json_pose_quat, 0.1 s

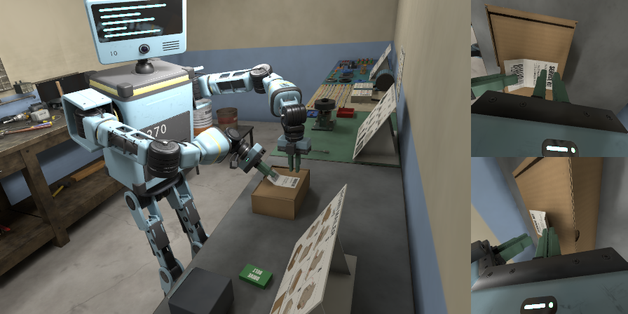R 496 128 983, 74 20 -64, -62 -14 -77, 0. L 568 174 1007, -1 1 -100, 99 15 -1, 13. Base. Camera 1061 -731 1548, -59 69 -42, 78 61 -9
{"right": {"position": [0.496, 0.128, 0.983], "rotation": [0.339, -0.712, 0.560, -0.256], "gripper": 0.000}, "left": {"position": [0.568, 0.174, 1.007], "rotation": [0.005, -0.650, -0.760, -0.001], "gripper": 0.013}, "base": [0.000, 0.000, 0.000]}

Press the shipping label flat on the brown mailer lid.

{"right": {"position": [0.495, 0.128, 0.979], "rotation": [0.337, -0.713, 0.560, -0.255]}, "left": {"position": [0.571, 0.150, 0.984], "rotation": [0.004, -0.651, -0.759, -0.002]}}
